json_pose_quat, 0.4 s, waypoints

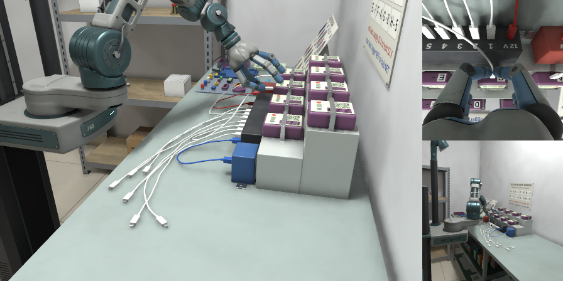R 584 350 921, 64 2 -77, 52 73 45, 78, tips 0 -14 156, 14 0 158, 0 83 157, -88 0 157. Base. Camera 743 -795 1276, -26 86 -44, 96 28 -1
{"arm": {"position": [0.584, 0.350, 0.921], "rotation": [0.310, 0.342, 0.877, 0.135], "gripper": 0.078, "thumb": [0.000, -0.014, 0.156], "index": [0.014, 0.000, 0.158], "middle": [0.000, 0.083, 0.157], "ring": [-0.088, 0.000, 0.157]}, "base": [0.000, 0.000, 0.000]}

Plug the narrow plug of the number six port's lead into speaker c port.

{"arm": {"position": [0.592, 0.348, 0.922], "rotation": [0.309, 0.344, 0.877, 0.134], "gripper": 0.077, "thumb": [0.000, -0.014, 0.158], "index": [0.013, 0.000, 0.158], "ring": [-0.087, 0.000, 0.157]}}
